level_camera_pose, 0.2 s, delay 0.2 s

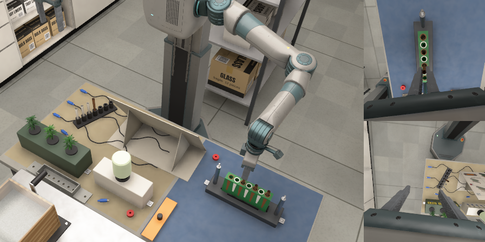R -474 975 1392, 0 100 0, 84 0 -54, 90. L 338 1235 850, 0 100 0, -39 0 -92, 12. Base. Camera 1414, 5 74 67, 100 -7 0
R382744598500600500584500446090 L585809462500600500461500408012 B500500500

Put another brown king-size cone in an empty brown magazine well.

L585818463500600500461500408009
